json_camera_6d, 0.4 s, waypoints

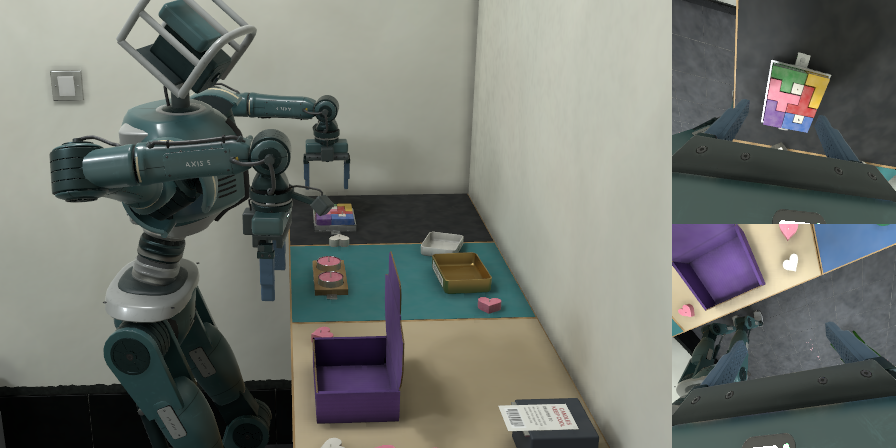R -100 86 1539, 0 93 35, -9 35 -93, 110. L -25 -107 2582, 0 93 36, 100 -2 5, 92. Base. Camera 929, 0 -93 -36
{"right": {"position": [-0.100, 0.086, 1.539], "rotation": [0.996, 0.031, -0.080, -0.086, 0.353, -0.931], "gripper": 0.110}, "left": {"position": [-0.025, -0.107, 2.582], "rotation": [-0.056, -0.361, 0.931, 0.998, -0.018, 0.053], "gripper": 0.092}, "base": [0.000, 0.000, 0.000]}

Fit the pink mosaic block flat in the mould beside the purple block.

{"right": {"position": [-0.100, 0.085, 1.539], "rotation": [0.996, 0.032, -0.081, -0.087, 0.354, -0.931], "gripper": 0.110}, "left": {"position": [-0.025, -0.157, 2.563], "rotation": [-0.056, -0.356, 0.933, 0.998, -0.014, 0.055], "gripper": 0.110}, "base": [0.000, 0.000, 0.000]}
